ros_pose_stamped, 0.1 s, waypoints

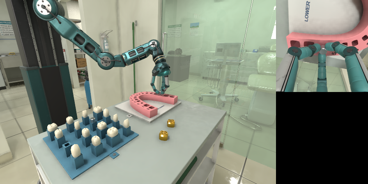R 507 320 65, 0 1 -100, -93 36 1, 13, tips 0 -13 152, 14 8 152, -13 8 152. Base. Camera 875 -358 321, -58 75 -32, 79 61 -2
pose: {position: {x: 0.5073, y: 0.3196, z: 0.0645}, orientation: {x: -0.565, y: 0.825, z: 0.004, w: 0.000}}
gripper: {position: 0.0132}
thumb: {thumb_x: 0.0000, thumb_y: -0.0126, thumb_z: 0.1521}
index: {index_x: 0.0145, index_y: 0.0084, index_z: 0.1523}
middle: {middle_x: -0.0134, middle_y: 0.0077, middle_z: 0.1524}
base: {forward: 0.0000, left: 0.0000, turn_left: 0.000}

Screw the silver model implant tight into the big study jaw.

pose: {position: {x: 0.5068, y: 0.3211, z: 0.0656}, orientation: {x: -0.253, y: 0.967, z: 0.000, w: -0.002}}
gripper: {position: 0.0002}
thumb: {thumb_x: 0.0000, thumb_y: -0.0056, thumb_z: 0.1486}
index: {index_x: 0.0049, index_y: 0.0028, index_z: 0.1473}
middle: {middle_x: -0.0042, middle_y: 0.0026, middle_z: 0.1474}
base: {forward: -0.0001, left: 0.0000, turn_left: 0.000}
